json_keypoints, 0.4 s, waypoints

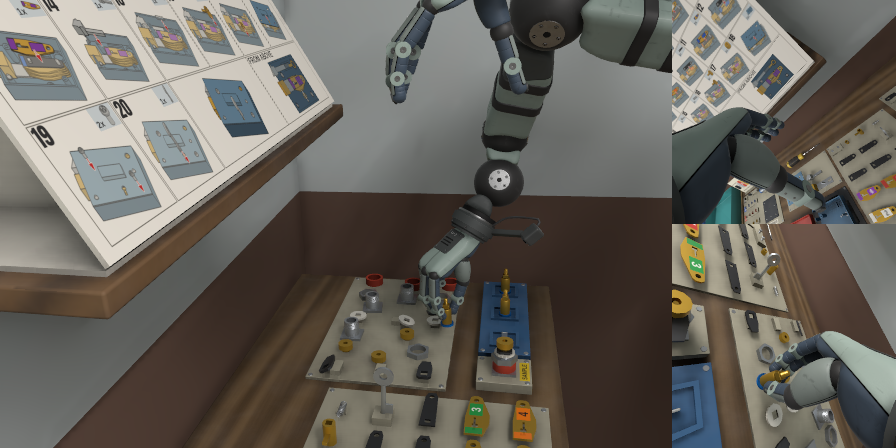R 478 -285 859, 0 0 -100, 88 47 0, 7, tips 13 28 104, 20 49 105, 5 46 105, -8 34 51. L 487 21 1233, 0 0 -100, -100 0 0, 81, tips 13 10 103, 18 -89 104, 3 -89 105, -11 -90 102. Base. Camera 537 585 1320, 10 -93 -34, -99 -9 -6
{"right": {"points": [477.5, -285.6, 979.4, 465.8, -291.6, 859.4, 489.6, -279.0, 859.5], "thumb": [12.9, 27.9, 104.1], "index": [19.7, 49.1, 105.4], "middle": [5.2, 45.9, 105.0], "ring": [-8.2, 33.9, 50.7]}, "left": {"points": [487.7, 20.5, 1353.0, 437.1, 20.8, 1233.2, 537.7, 20.8, 1232.9], "thumb": [12.6, 10.3, 103.3], "index": [17.7, -89.0, 104.3], "middle": [3.3, -89.5, 105.3], "ring": [-10.6, -90.1, 102.1]}, "base": [0.0, 0.0, 0.000]}

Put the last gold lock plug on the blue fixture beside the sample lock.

{"right": {"points": [403.1, -274.2, 984.1, 393.7, -277.6, 864.1, 412.2, -270.0, 864.1], "thumb": [12.7, 37.4, 101.1], "index": [18.9, 44.4, 103.4], "middle": [5.4, 42.4, 103.6], "ring": [-8.2, 35.0, 47.9]}, "left": {"points": [487.2, 21.1, 1353.2, 436.6, 21.4, 1233.3, 537.2, 21.4, 1233.0]}, "base": [0.2, -0.2, 0.000]}
